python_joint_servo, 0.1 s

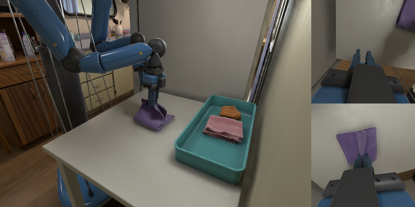R joints -34 19 85 -6 -109 36, 469 24 889, 0 -12 -99, -5 -99 12, 8. L joints -3 -27 134 -1 -97 2, 301 209 892, 18 0 -98, -1 -100 -1, 20. Torso joints 732. Base. Camera 824 -530 1218, -47 76 -45, 85 53 0
right.servo_j([-0.601, 0.339, 1.489, -0.106, -1.896, 0.621])
right.gripper.move(0.008)
left.servo_j([-0.047, -0.475, 2.336, -0.013, -1.685, 0.038])
left.gripper.move(0.020)
torso.move(0.732)
base.move(0.000, 0.000, 0.000)

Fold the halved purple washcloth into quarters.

right.servo_j([-0.645, 0.385, 1.358, -0.128, -1.845, 0.667])
right.gripper.move(0.006)
left.servo_j([-0.047, -0.476, 2.336, -0.013, -1.684, 0.038])
